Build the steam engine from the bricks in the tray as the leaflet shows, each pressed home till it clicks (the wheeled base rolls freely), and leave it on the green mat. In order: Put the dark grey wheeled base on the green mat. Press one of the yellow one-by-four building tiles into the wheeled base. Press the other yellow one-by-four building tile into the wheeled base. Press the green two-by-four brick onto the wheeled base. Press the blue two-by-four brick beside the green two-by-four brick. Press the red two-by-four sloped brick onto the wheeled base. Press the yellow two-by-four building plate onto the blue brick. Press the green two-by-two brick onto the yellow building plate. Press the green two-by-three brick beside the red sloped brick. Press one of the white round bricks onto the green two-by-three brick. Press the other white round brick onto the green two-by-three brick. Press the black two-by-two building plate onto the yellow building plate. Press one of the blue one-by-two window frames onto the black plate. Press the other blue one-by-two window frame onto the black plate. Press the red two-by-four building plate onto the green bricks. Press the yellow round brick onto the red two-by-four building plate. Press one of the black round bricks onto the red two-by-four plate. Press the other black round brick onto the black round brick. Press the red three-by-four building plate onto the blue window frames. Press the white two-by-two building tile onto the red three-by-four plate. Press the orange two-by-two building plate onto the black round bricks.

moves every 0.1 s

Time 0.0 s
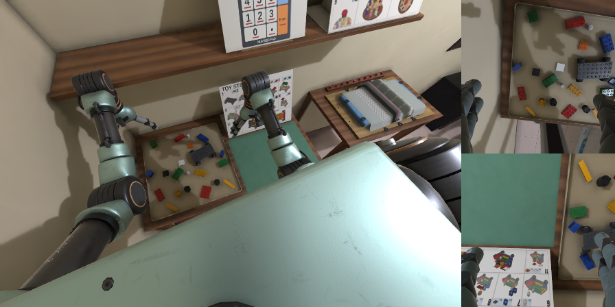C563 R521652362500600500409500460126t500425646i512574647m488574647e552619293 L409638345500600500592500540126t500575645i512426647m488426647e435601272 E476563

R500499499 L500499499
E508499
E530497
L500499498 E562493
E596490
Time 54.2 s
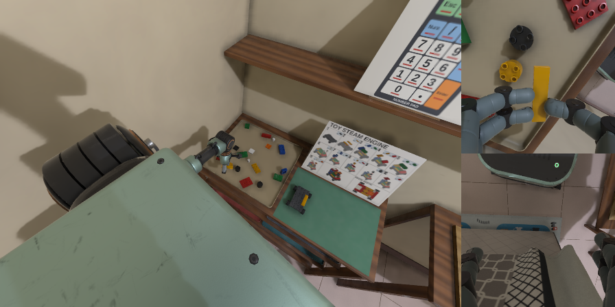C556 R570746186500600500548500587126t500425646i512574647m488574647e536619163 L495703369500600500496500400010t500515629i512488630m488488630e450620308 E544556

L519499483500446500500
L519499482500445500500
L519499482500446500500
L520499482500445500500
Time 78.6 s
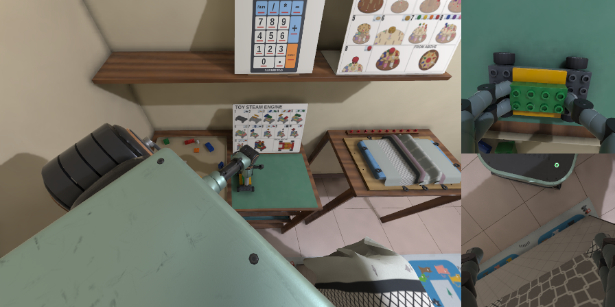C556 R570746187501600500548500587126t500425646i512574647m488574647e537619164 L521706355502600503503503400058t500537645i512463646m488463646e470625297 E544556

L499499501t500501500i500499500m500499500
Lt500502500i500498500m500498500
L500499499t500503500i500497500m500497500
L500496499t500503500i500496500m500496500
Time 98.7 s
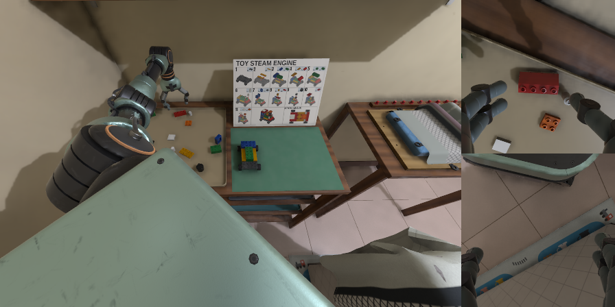C556 R570746186500600500548500587126t500425646i512574647m488574647e537619163 L433642425500600500594500535074t500546645i512456646m488455646e433578346 E544556

L501529499
L500526499
L500517500
L500508499
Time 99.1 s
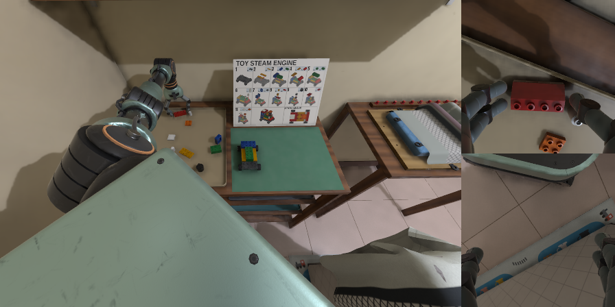C556 R570745186500600500548500587126t500425646i512574647m488574647e537619163 L433652426500600500594500535074t500546645i512456646m488455646e438580347 E544556

hold
hold
hold
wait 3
L500498499
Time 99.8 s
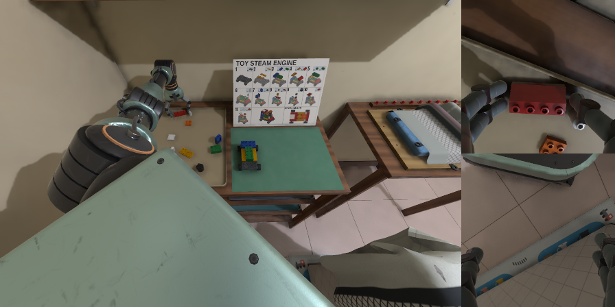C556 R570746186500600500548500587126t500425646i512574647m488574647e537619163 L433653426500600500594500535074t500546645i512456646m488455646e438581347 E544556

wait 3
Lt500491500i500509500m500509500
Lt500487500i500512500m500512500
Lt500488500i500512500m500512500
Lt500494500i500504500m500504500
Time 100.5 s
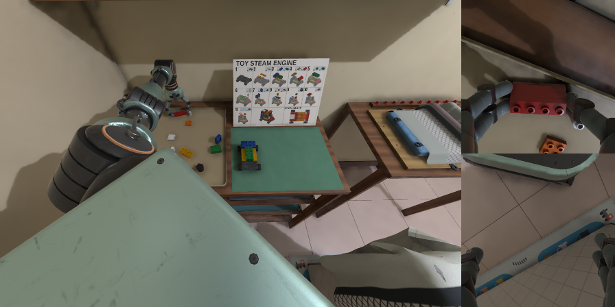C556 R570746186500600500548500587126t500425646i512574647m488574647e537619163 L433653426500600500594500535060t500539646i512463647m488462647e438580347 E544556

Lt500483497i500512498m500512498
Lt500472493i500520496m500520496
L500495499t500471492i500521495m500521495
L500490499t500470491i500524495m500524495
L500485499
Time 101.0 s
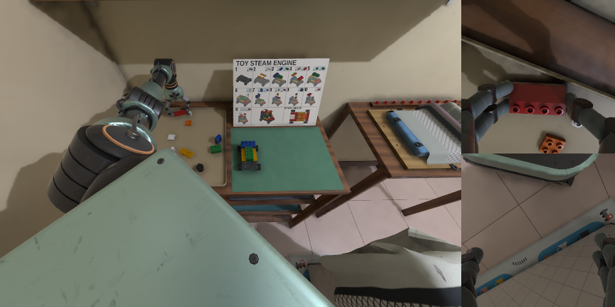C556 R570746186500600500548500587126t500425646i512574647m488574647e537619163 L433652426500600500594500534058t500537645i512463647m488463647e437580347 E544556

L500483498
L500486498
hold
hold
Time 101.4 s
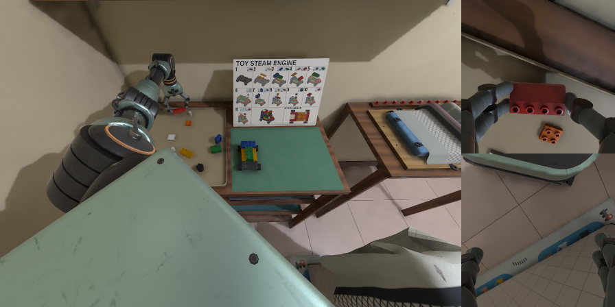C556 R570746186500600500548500587126t500425646i512574647m488574647e537619163 L433647426500600500594500535057t500537645i512463647m488463647e434580346 E544556

L500498499
hold
R500498499 L500496499
R500491499e500491500 L500490499e501491500
R500483499e500482501 L500481499e500482500
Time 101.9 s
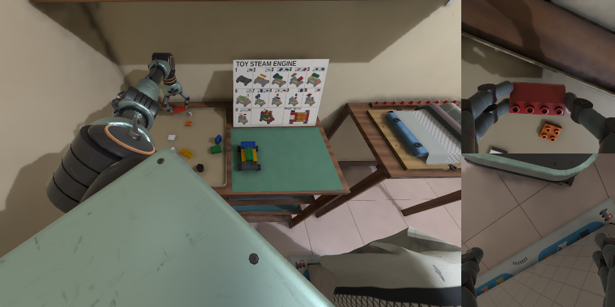C556 R570745186500600500548500587126t500425646i512574647m488574647e536620162 L433647426500600500594500535057t500537645i512463647m488463647e434581346 E544556

R500475500e499476499 L500473498e499476500
R500472500e497475496 L500471498e497477499
R500475499e498477497 L500473498e499478500
R500478499e500478500 L500475499e500478500
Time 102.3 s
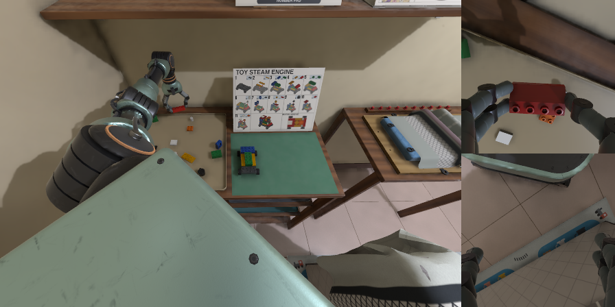C556 R570744186500600500548500587126t500425646i512574647m488574647e536619161 L433645426500600500594500535057t500537645i512463647m488463647e434580346 E544556

R500481499e501480503 L500480499e502479500
R500486499e503483505 L500485499e503481501
hold
R500499500
